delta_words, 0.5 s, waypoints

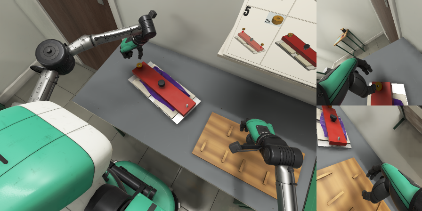R 250 675 193, 0 100 0, 11 0 99, 42, tips 15 18 124, 24 75 125, 7 75 125, -10 40 66, -22 40 59. L -178 658 591, 0 100 0, 95 -1 -32, 38, tips 15 -20 124, 24 -73 125, 6 -73 126, -10 -40 67, -22 -39 59. Base. Camera 783, -9 89 44, 100 10 0

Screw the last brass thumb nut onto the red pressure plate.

R right 117 down 19 near 110 cw 5 close 1t500500500m500500500r500500500l500500500 L right 17 down 23 near 13 ccw 12t500500500i500501500m501500499r500500500l501500500 B500500500
